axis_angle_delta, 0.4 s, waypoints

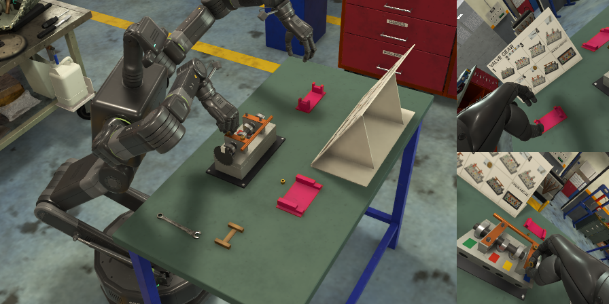R 398 -66 990, 0 0 -100, 94 -35 0, 0, tips 15 35 124, 16 58 125, 7 44 63, -10 41 56, -22 41 51. L 568 284 1062, 0 0 -100, -93 37 0, 46, tips 14 -16 125, 24 -76 125, 6 -77 125, -10 -40 66, -21 -39 59. Camera 797 -1372 2119, -22 71 -67, 97 23 -7

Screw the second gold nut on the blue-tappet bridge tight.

right position: 0.0 0.0 0.0; rotation: 0.00 0.00 -1.00 53.7; gripper: 0.0; thumb: 0.2 1.4 -0.5; index: 0.2 -1.1 -0.4; middle: 0.0 0.1 -0.1; ring: 0.0 0.0 0.0; little: 0.0 0.0 0.0
left position: 0.0 0.0 0.1; rotation: 0.44 -0.90 -0.06 0.1; gripper: 4.6; thumb: 0.0 0.0 -0.1; index: 0.0 0.0 0.0; middle: 0.0 0.0 0.0; ring: 0.0 0.0 -0.1; little: 0.0 0.0 0.0
